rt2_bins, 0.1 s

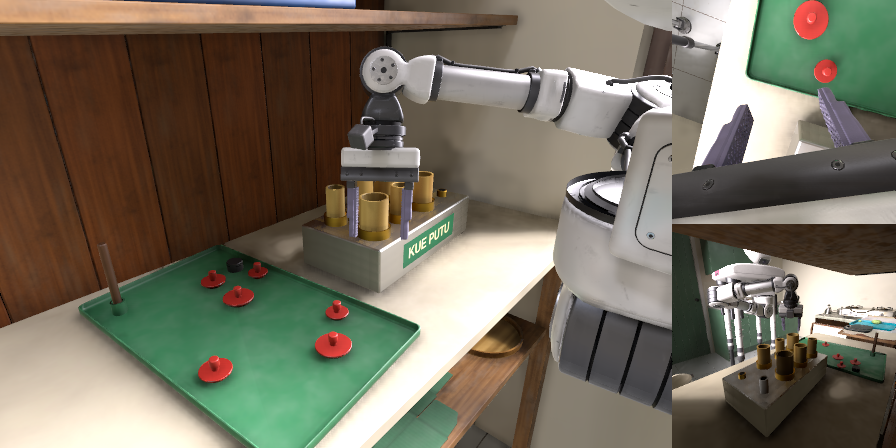R 593 -46 157, -19 19 -96, 74 68 -1, 65. Base. Camera 154 345 420, 75 -53 -40, -59 -81 -3

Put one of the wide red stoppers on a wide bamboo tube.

0 125 133 126 136 135 118 104 128 128 128
